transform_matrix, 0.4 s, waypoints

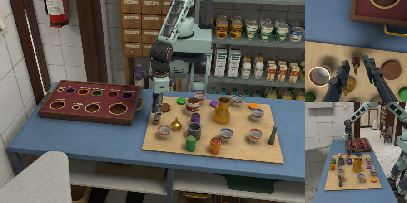R 591 -60 71, 3 -6 -100, -93 -37 0, 36. Base. Camera 1681 76 904, -81 -11 -58, -14 99 0
matrix: 0.364 -0.931 0.026 0.591 -0.929 -0.365 -0.064 -0.060 0.069 -0.001 -0.998 0.071; gripper: 0.036
base: 0.000 0.000 0.000

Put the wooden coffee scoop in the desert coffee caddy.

matrix: 0.365 -0.931 0.028 0.591 -0.929 -0.366 -0.063 -0.061 0.069 -0.003 -0.998 0.065
